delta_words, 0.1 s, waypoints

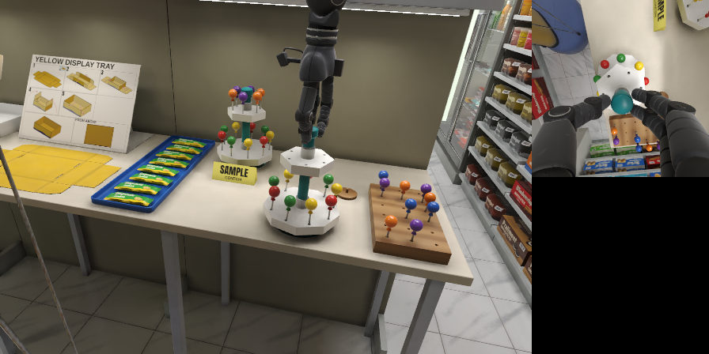R 110 257 720, 0 100 0, 40 0 92, 33, tips 0 -28 176, 15 28 178, -15 28 178. Base. Camera 464, 2 46 89, 100 -5 0

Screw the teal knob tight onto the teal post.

R right 2 up 1 ccw 42 open 4t500497500i500502500m500502500 B500500500
